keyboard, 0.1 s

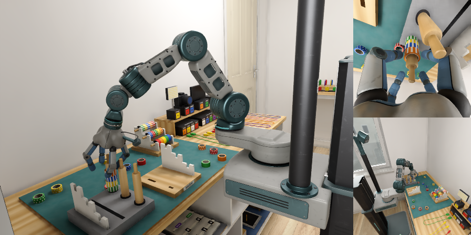R -283 372 795, -33 94 9, -83 -24 -51, 65, tips 0 -43 157, 44 0 157, 0 40 156, -41 0 157. Base. Camera 1294, -2 26 97, 100 7 0

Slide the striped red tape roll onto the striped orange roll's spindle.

> r14
